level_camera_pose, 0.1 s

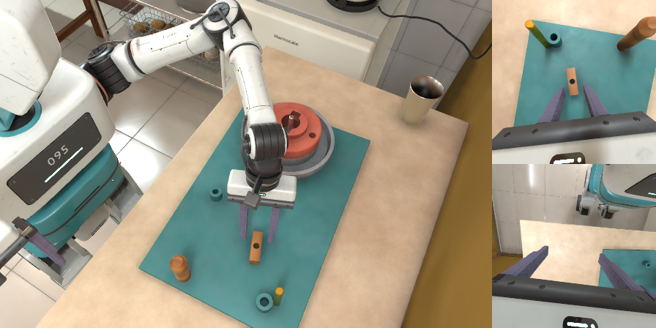R -347 614 156, 0 100 0, 55 0 84, 128. L 25 795 332, -4 97 -26, -99 -1 13, 48. Camera 1837, 0 84 54, 100 0 0
R413653289500600500555500584128 L506699333496597474401499513048

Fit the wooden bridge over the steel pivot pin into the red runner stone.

L506699333496597474401500513008
